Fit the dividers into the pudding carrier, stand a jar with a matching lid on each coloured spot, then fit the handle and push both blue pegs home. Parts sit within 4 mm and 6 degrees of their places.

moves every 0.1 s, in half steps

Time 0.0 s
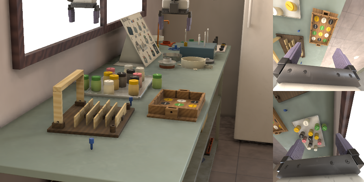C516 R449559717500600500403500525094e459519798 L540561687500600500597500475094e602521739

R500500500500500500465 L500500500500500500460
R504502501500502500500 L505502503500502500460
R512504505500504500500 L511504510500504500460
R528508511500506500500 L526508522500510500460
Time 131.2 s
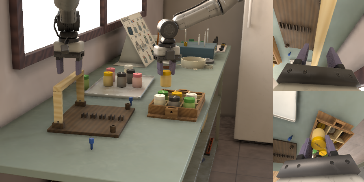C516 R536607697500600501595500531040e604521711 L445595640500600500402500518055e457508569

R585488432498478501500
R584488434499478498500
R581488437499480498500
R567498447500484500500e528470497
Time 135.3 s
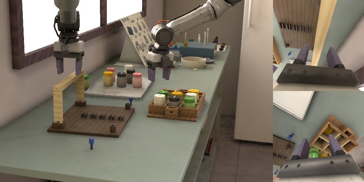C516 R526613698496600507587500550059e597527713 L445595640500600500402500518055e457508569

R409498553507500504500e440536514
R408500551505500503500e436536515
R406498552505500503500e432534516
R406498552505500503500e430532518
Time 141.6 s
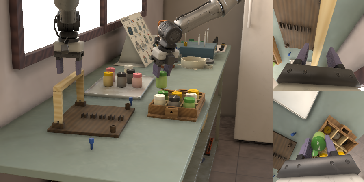C516 R531607692486596524587500550040e601522709 L445595640500600500402500518055e457508569

R584490451e546460488
R572498458
R551508468
R532516481
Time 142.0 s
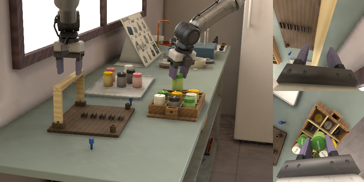C516 R544607685486596524587500550040e609516707 L445595640500600500402500518055e457508569

R514520492
R504516499
R498508501
hold
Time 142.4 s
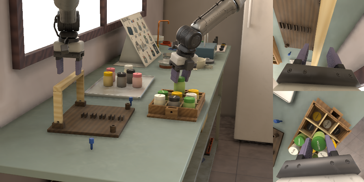C516 R546610684486596524587500550040e608516706 L445595640500600500402500518055e457508569

hold
hold
R499508498
R501518498
R499530498
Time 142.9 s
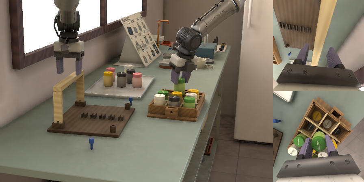C516 R546612684486596524587500550040e607517706 L445595640500600500402500518055e457508569

R502538499
R500536500
R500530500
R500522500
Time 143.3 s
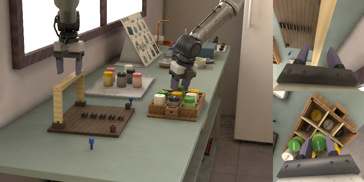C516 R546619684486596524587500550040e603520706 L445595640500600500402500518055e457508569

R500514500
R500506500
R502502499
hold
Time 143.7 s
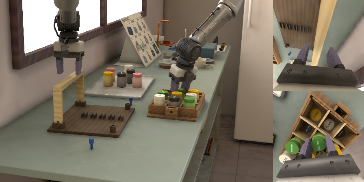C516 R546622683486596524587500550040e601521706 L445595640500600500402500518055e457508569

hold
R500500500500500500510
R500500500500500500506
hold
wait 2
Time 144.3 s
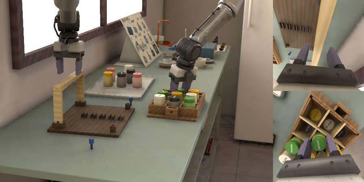C516 R546622683486596524587500550046e601521706 L445595640500600500402500518055e457508569

hold
R500498500
R500490500
R499482502500500500513
R494470508499498498500e515494510
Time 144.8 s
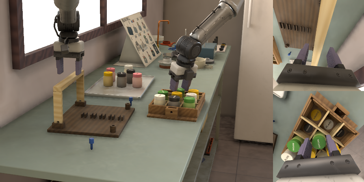C516 R546620684486596524587500550046e603520706 L445595640500600500402500518055e457508569

R482464519498496499500
R467474540496494499500
R453488558495492497500
R440496570495490495500
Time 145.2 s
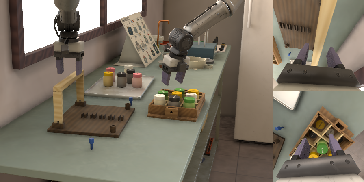C516 R538614693487597520584500554059e604521711 L445595640500600500402500518055e457508569

R435498575493490496500e474534557
R434498578493490496500e467536563
R434498579492488494500e463534562
R434498578492488494500e460532558
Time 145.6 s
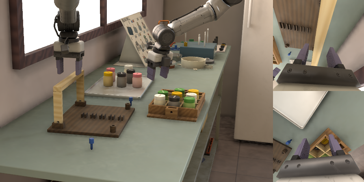C516 R525614708489598514580500560059e598528724 L445595640500600500402500518055e457508569

R436496577495490495500e458532559
R436496577495490495500e454530560
R436498577492490494500e450526561
R434498578492490494500e446522560
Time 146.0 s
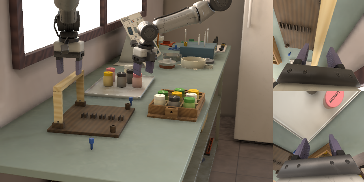C516 R509613726493599508574500567059e588535736 L445595640500600500402500518055e457508569

R436498577494488493500e443520558
R436496577494488493500e441516557
R436496577494490493500e438512556
R439498574495490495500
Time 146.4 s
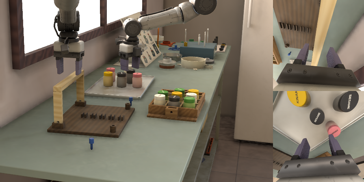C516 R497612741497600503569500572059e574538749 L445595640500600500402500518055e457508569

R445500566495490495500
R458506552497492495500
R470512535497496497500
R486518516
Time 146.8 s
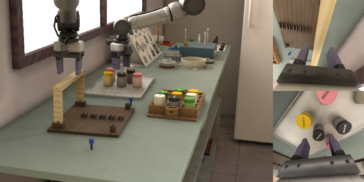C516 R486614752500600500565500576059e564539756 L445595640500600500402500518055e457508569

R497520505
R502514499
R499504498500498500500
hold
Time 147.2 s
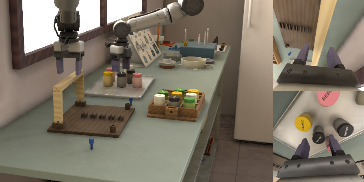C516 R486616753500600500564500577059e562539756 L445595640500600500402500518055e457508569

hold
hold
R500506500
R500514500
R499522498
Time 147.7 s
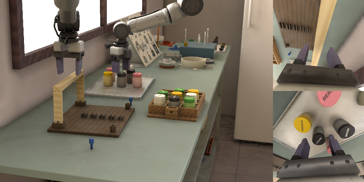C516 R486618753500600500564500577059e562540755 L445595640500600500402500518055e457508569

R499528498
R499524498
R500518500
hold
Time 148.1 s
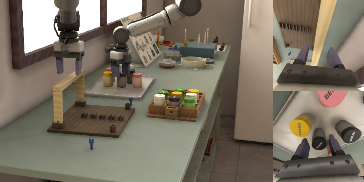C516 R486623752500600500564500577059e559540754 L445595640500600500402500518055e457508569

hold
hold
R500500500500502500475
hold
R500500500500500500500
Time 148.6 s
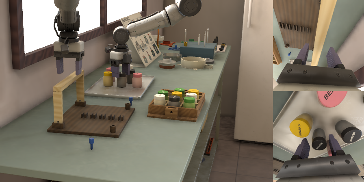C516 R486623752500600500564500576059e559540754 L445595640500600500402500518055e457508569

hold
hold
hold
hold
hold
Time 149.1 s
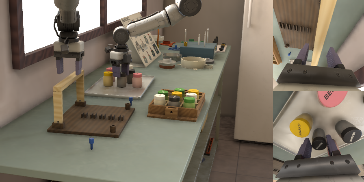C516 R486623752500600500564500577042e559540754 L445595640500600500402500518055e457508569

hold
hold
R500496500
R500488500
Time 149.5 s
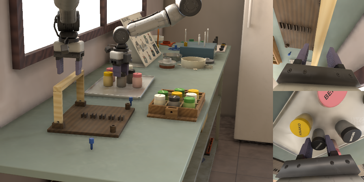C516 R486623752500600500564500577040e559540754 L445595640500600500402500518055e457508569

R503474495500500500490
R509460487500502500500
R520460472500504500500
R535474452500508500500
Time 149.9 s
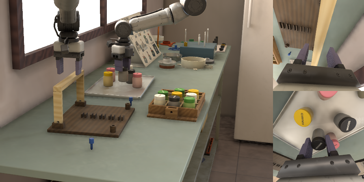C516 R489615748500600500566500575040e564540754 L445595640500600500402500518055e457508569

R546486432500510500500
R554488422500512500500
R557488419500512500500
R557490417500512500500e552490453
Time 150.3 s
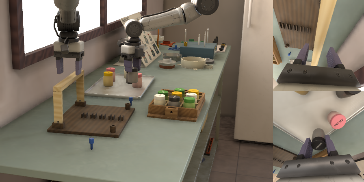C516 R501612732500600500572500569039e576538744 L445595640500600500402500518055e457508569

R556490415500512500500
R555488417500512500500
R557488417500514500500
R559488416500514500500
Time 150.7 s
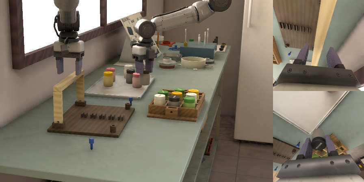C516 R512610716500600500578500562039e587535732 L445595640500600500402500518055e457508569

R557488419500512500500
R557488417500512500500e541472450
R555490419500512500500
R552490424500510500500
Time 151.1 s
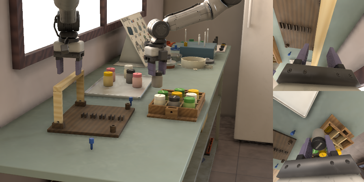C516 R526608696500600500584500554039e596529721 L445595640500600500402500518055e457508569

R545494434500510500500
R534504450500508500500
R521512470
R509518487
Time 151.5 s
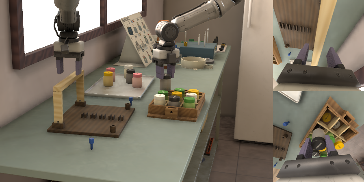C516 R532609687500600500586500550039e600525713 L445595640500600500402500518055e457508569

R503516497
hold
hold
hold
R501508502500502500500
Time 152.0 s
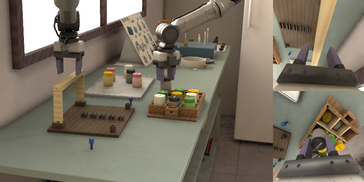C516 R532611687500600500586500550039e599525713 L445595640500600500402500518055e457508569

R501518502
R500530500
R498536499
R498534499
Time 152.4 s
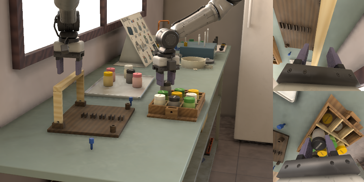C516 R532617687500600501587500550039e597527713 L445595640500600500402500518055e457508569

R500528500e486512508
R501520502
R501514502
hold
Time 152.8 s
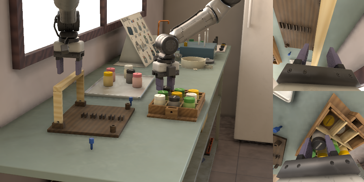C516 R532621687500600500587500550039e594529714 L445595640500600500402500518055e457508569

hold
R500500500
hold
R500500500500500500510
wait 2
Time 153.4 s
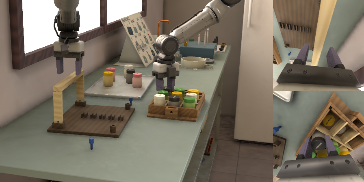C516 R532622687500600500587500550039e594529714 L445595640500600500402500518055e457508569

hold
hold
hold
R500498500
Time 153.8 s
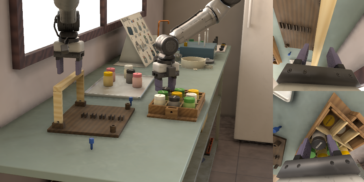C516 R532622687500600500587500550049e594529714 L445595640500600500402500518055e457508569

R500490500
R499478502500500500510
R495468514
R487464530
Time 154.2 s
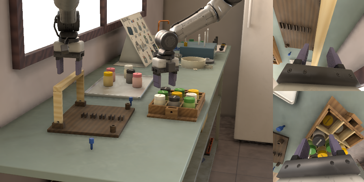C516 R532616689500600500587500550059e596528714 L445595640500600500402500518055e457508569

R476476558
R466490581
R460496598e483520560
R458498600
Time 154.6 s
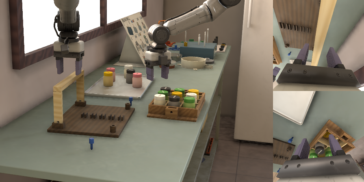C516 R524614706500600500587500550059e595530723 L445595640500600500402500518055e457508569

R457498602
R456498601
R459496602
R457496602
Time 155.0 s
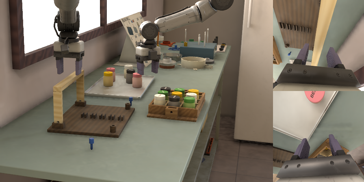C516 R515613728500600500587500550059e590533736 L445595640500600500402500518055e457508569

R457496602e466512567
R459498602
R459496602
R459496602
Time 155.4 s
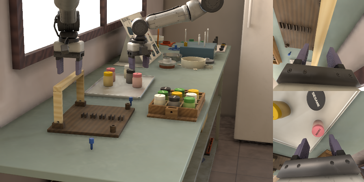C516 R507613748500600500587500550059e582536749 L445595640500600500402500518055e457508569

R458496598
R462498593
R469506572
R478512551
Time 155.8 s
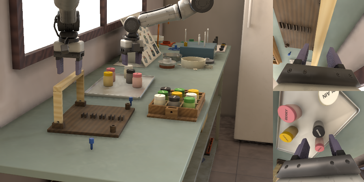C516 R498613768500600500587500550059e574536759 L445595640500600500402500518055e457508569

R489518528
R496522509
R500516500
hold
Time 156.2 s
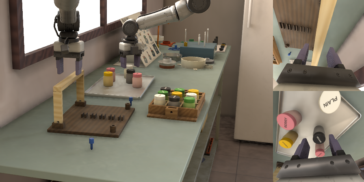C516 R497616770500600500587500550059e571537760 L445595640500600500402500518055e457508569

hold
hold
hold
R502506499
R502512499
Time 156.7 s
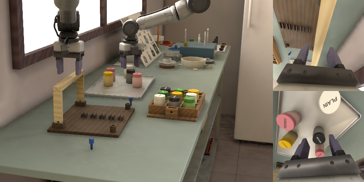C516 R497617770500600500587500550059e571537760 L445595640500600500402500518055e457508569

R500522500
R500530500
R500526500
R501518498
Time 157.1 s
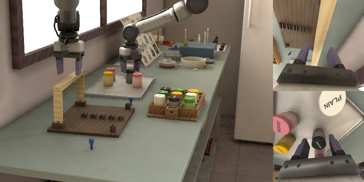C516 R497622770500600500587500550059e568538759 L445595640500600500402500518055e457508569

hold
R500502500
hold
R500500500499500498475
hold
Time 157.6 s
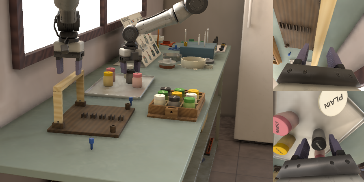C516 R497623770500600500587500550059e568538759 L445595640500600500402500518055e457508569

hold
hold
hold
hold
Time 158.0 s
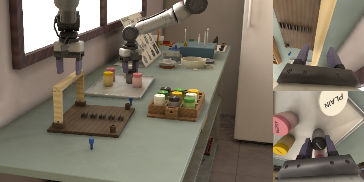C516 R497623770501600500587499550040e568538759 L445595640500600500402500518055e457508569

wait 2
R500494500500500500490
R500486500
R501468502
R500448500
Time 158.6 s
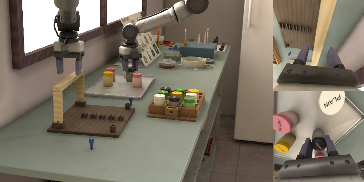C516 R497620770501600500587499550040e569537760 L445595640500600500402500518055e457508569

R500432500
R500424500e528486520
R506434492
R517452479
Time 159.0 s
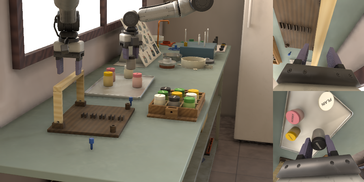C516 R497606770500600500587499550040e575535763 L445595640500600500402500518055e457508569

R534474458
R552494439
R564504427
R566506421
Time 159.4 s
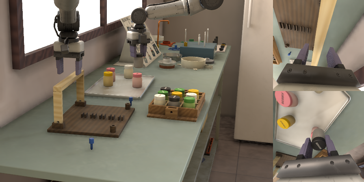C516 R508602758501600500587499550040e586532757 L445595640500600500402500518055e457508569

R567506418
R567506418
R569506418
R569504418e554472461
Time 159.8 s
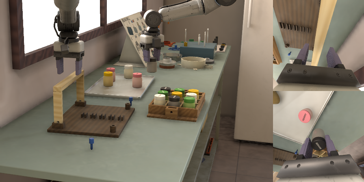C516 R522603741501600500587499550040e598528747 L445595640500600500402500518055e457508569

R569504418
R568506420
R567506418498500501500
R569506418
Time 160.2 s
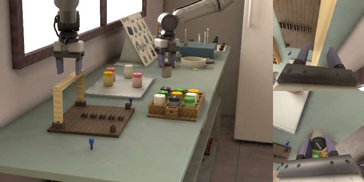C516 R537604723500600500587500550040e609521737 L445595640500600500402500518055e457508569

R569504418
R567504418e534466456
R568504420e530466459
R566506422e528466457
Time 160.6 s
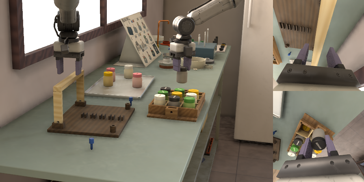C516 R552605706500600500587500550040e617514728 L445595640500600500402500518055e457508569

R558508431e520472459
R545510445e512480466
R528516466e503492479
R514520484e496504491
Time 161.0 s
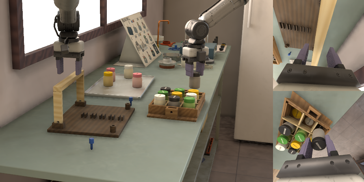C516 R562608694500600500587500550040e619509720 L445595640500600500402500518055e457508569

R503516495
R500508500
hold
hold
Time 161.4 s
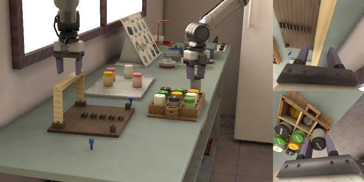C516 R563610693500600499587500550040e619510720 L445595640500600500402500518055e457508569

hold
R500508500
R500518500
R500530500
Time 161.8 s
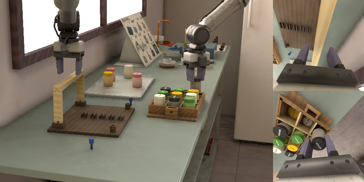C516 R563613693500600500587500550040e618511720 L445595640500600500402500518055e457508569

R500538500
R499536498
R500528500
R500520500
